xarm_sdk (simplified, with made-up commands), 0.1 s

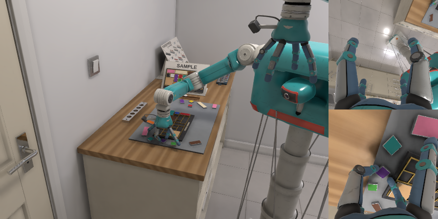R 388 -464 27, -1 0 -100, -100 -8 1, 30, tips 0 -22 123, 95 0 110, 0 22 123, -95 0 110. L 481 58 501, 0 0 -100, 0 -100 0, 126, tips 0 73 123, 73 0 123, 0 -73 123, -73 0 123. Base. Camera 1136 318 695, -62 -65 -43, -73 69 2
right.set_servo_cartesian([388.4, -463.9, 26.8, 179.5, 0.1, -85.5])
right.set_gripper_position(205)
right.move_thumb(0.0, -22.0, 123.1)
right.move_index(95.2, 0.0, 109.5)
right.move_middle(0.0, 21.7, 123.3)
right.move_ring(-94.9, 0.0, 109.8)
left.set_servo_cartesian([480.8, 58.2, 500.9, -180.0, 0.0, 0.0])
left.set_gripper_position(850)
left.move_thumb(0.0, 72.7, 123.1)
left.move_index(72.8, 0.0, 123.1)
left.move_middle(0.0, -72.8, 123.1)
left.move_ring(-72.8, 0.0, 123.1)
base.move(0.0, 0.0, 0.0)

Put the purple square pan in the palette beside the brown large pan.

right.set_servo_cartesian([388.5, -462.8, 25.0, 179.5, 0.1, -85.5])
right.set_gripper_position(207)
right.move_thumb(0.0, -21.8, 123.1)
right.move_index(96.4, 0.0, 108.7)
right.move_middle(0.0, 22.1, 123.5)
right.move_ring(-96.3, 0.0, 108.5)
left.set_servo_cartesian([480.9, 58.1, 500.9, -180.0, 0.0, 0.0])
